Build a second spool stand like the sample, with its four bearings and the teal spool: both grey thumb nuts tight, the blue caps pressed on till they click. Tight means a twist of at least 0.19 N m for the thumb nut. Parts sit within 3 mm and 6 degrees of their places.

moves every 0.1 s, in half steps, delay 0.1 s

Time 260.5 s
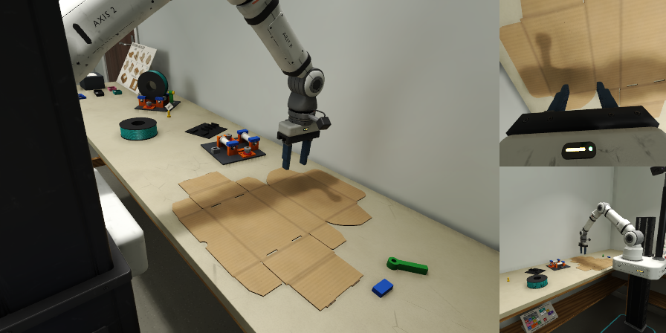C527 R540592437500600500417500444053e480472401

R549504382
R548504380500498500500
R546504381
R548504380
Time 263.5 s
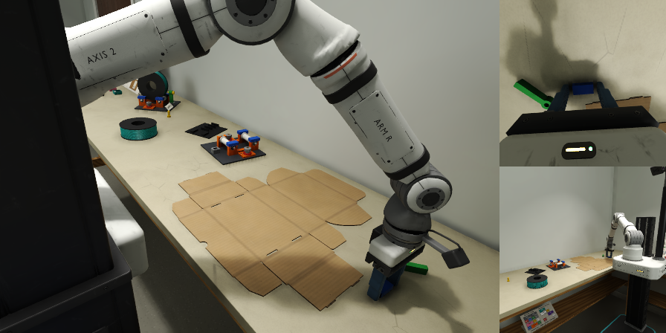C527 R571613357500600500419500442053e501492360

R500498500500500500460
R500500500500500500460
R500500500500500500460
R500500500500500500461
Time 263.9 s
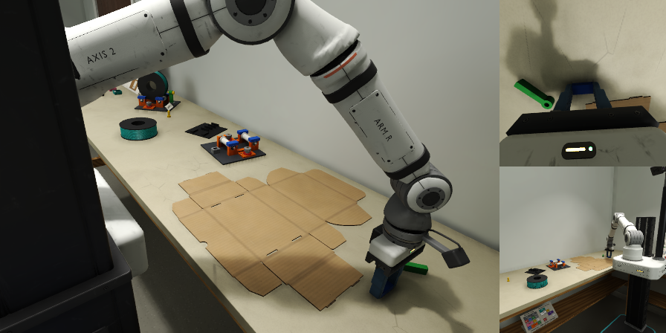C527 R571613357500600500419500442038e501492360

hold
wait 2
R500478500
R499458503
R490452516
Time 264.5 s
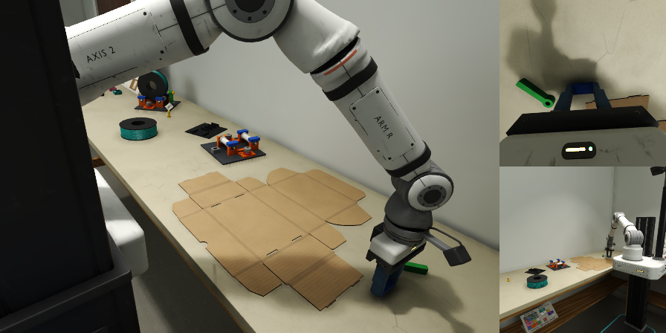C527 R571610357500600500419500442038e501492360

R478460536
R462468565
R450474589
R440480606
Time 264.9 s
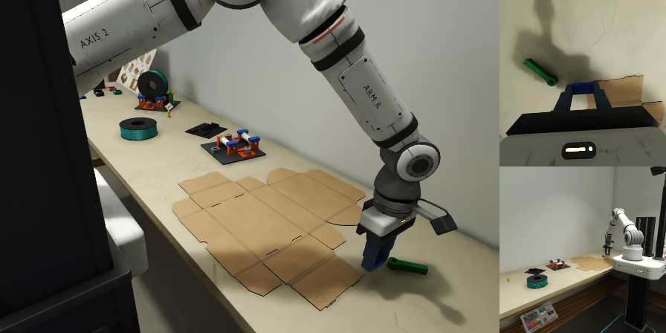C527 R566602366501600500419500442038e497483364

R437484612501502502500
R433488614
R433492614
R433494614
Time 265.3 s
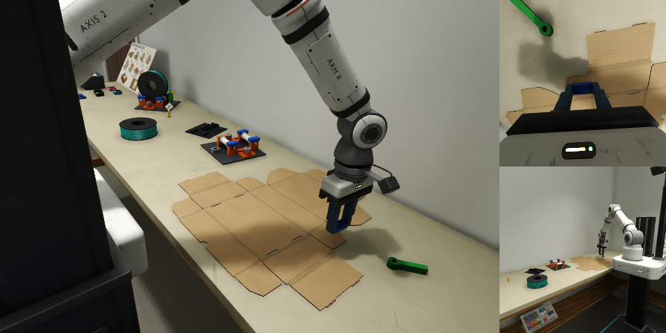C527 R553600389500600500418500442038e490474376

R435492613500502500500
R433492614
R435492613
R437494609501500502500
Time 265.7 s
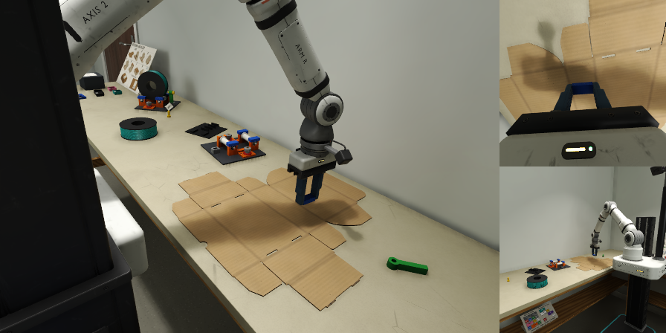C527 R539598413501600500418500443038e483470390

R441494603
R449494588
R457494574
R462494565500502500500
